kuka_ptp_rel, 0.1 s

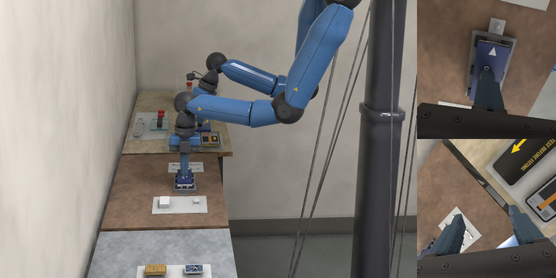R joints 5 -4 116 0 -90 -150, 480 -250 131, 37 -4 -93, -53 -82 -18, 73. L joints -21 17 78 -1 -93 112, 516 50 45, 3 0 -100, -100 -1 -3, 0. Torso joints 802. Base. Camera 508 1962 751, -3 -95 -30, -100 4 -1

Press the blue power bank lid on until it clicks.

R: PTP_REL {A1 0.06, A2 -0.10, A3 0.09, A4 0.04, A5 0.05, A6 -0.05}
L: PTP_REL {A1 0.00, A2 0.05, A3 0.51, A4 -0.03, A5 -0.54, A6 -0.01}
